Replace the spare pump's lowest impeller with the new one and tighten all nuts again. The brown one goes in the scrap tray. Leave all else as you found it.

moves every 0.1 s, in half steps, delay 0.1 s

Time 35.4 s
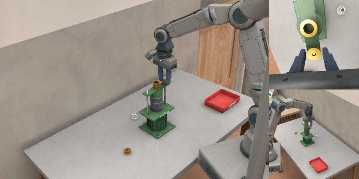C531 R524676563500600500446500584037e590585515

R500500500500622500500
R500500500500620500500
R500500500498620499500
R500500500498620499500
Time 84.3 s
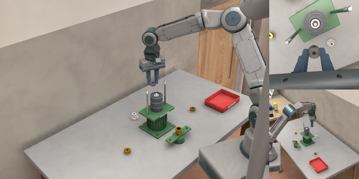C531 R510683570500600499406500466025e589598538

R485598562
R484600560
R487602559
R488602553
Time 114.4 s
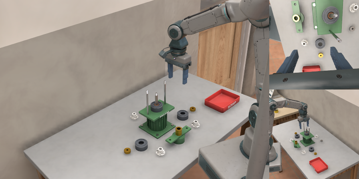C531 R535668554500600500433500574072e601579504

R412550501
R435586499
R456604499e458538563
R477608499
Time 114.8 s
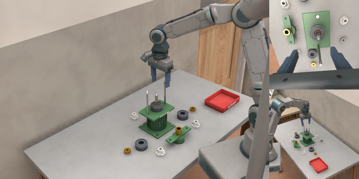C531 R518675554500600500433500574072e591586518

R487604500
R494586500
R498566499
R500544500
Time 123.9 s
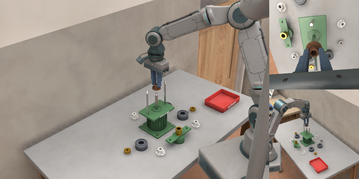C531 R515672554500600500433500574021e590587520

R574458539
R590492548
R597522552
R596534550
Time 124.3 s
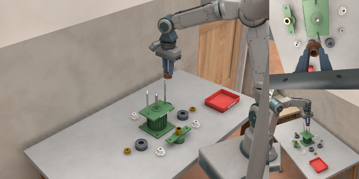C531 R531665562500600500433500574021e598583514

R592544548
R590548548
R590552548
R588554547
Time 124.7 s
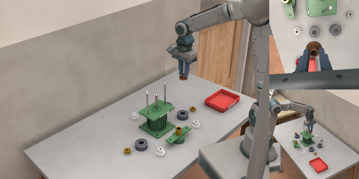C531 R550674572500600500433500574021e605581513

R586556547
R586558547
R585560544
R585560544
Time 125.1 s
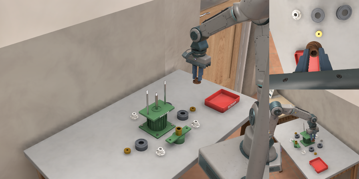C531 R568686581500600500433500574021e609583517

R583562544
R583562544
R583564544
R581562543
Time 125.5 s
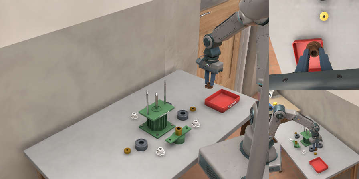C531 R585699590500600500433500574021e615587526

R574560539
R565552534
R549542525
R536528519
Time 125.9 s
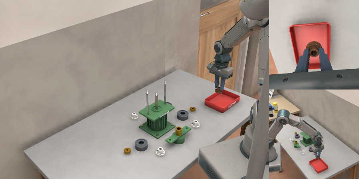C531 R600711597500600500433500574021e622593535

R518514510
hold
hold
hold
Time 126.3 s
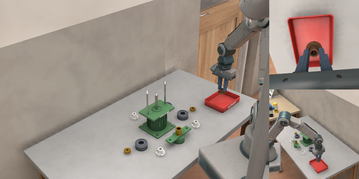C531 R603713599500600500433500574021e624596538

R500528500
R500556500
R500568500
R500558500
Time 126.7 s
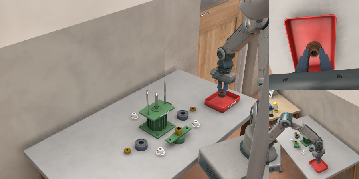C531 R603721599500600500433500574021e624598541

R500544500
R500532500
R500516500
hold
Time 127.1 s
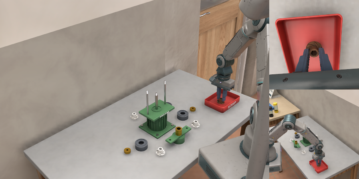C531 R603729599500600500433500574021e624603546

hold
R500504500
R500502500500500500515
hold
R500500500
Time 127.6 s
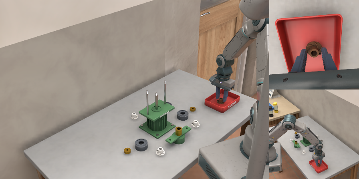C531 R603729599500600500433500574035e624603546

hold
R500494500
R500472500
R492446498500504500500
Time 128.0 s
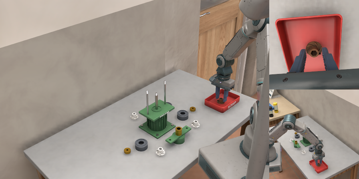C531 R603728599500600500433500574036e624603546

R465428492500512500500
R433426486500522500500
R410430481500526500500
R402438479500528500500
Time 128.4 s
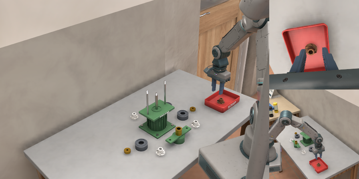C531 R594714598500600500441500581036e620596539

R400446478500528500500
R398452480498528499500
R396456477498528501500
R394458477499528502500
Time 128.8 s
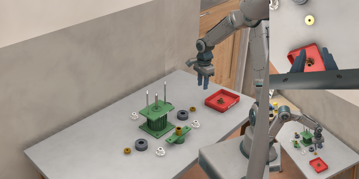C531 R573703593501600500459500591036e609591533

R392462476500528500500
R392464478500526500500
R390470477500528500500
R392472478500528500500
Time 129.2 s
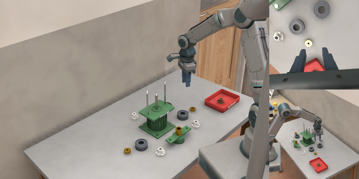C531 R551695589500600500477500597036e599591531

R390478477500528500500
R388484477499528502500
R386490476499528502500
R388498477500528500500
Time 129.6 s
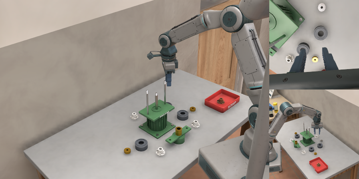C531 R528691585500600500497500600036e588593531

R388508477500528500500
R390518477500526500500
R396534477500526500500
R402552479500528500500
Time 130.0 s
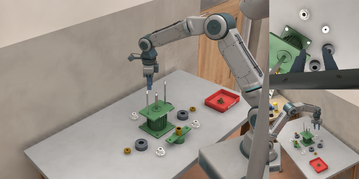C531 R505693580501600500517500599036e573601533

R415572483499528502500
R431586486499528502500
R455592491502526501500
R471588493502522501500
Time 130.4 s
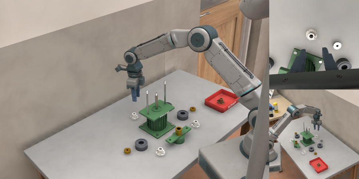C531 R488708577500600499536500593036e559613535

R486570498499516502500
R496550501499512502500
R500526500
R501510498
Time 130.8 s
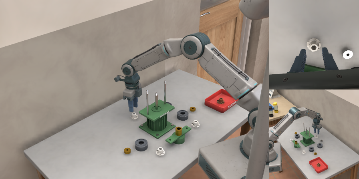C531 R486722577500600500546500589036e552621536

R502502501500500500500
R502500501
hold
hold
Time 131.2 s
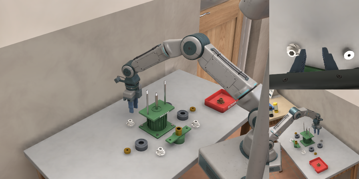C531 R486722576500600500546500589036e552622537

hold
hold
R494498484500482500500
R489498466500462500500
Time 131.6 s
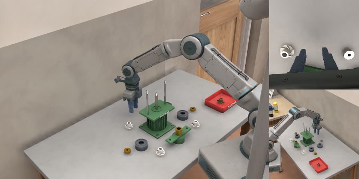C531 R486722576500600500546500589036e552622537

R483500445500442500500
R482500436500430500500
R483500439500432500500e504492495
R484498447502442501500
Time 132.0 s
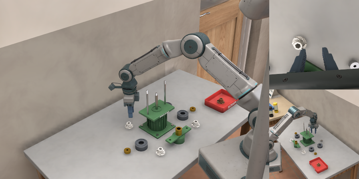C531 R482722565500600500505500600036e552620535

R489498461500456500500
R491498468500466500500
R496500484500482500500
hold
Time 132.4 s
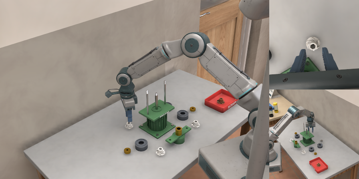C531 R480722557500600500475500597036e552619534

hold
R500520500
R500536500
R500540500
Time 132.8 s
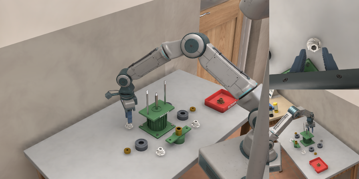C531 R480724557500600500474500597036e551619534

R500528500
R500514500
hold
R500500500
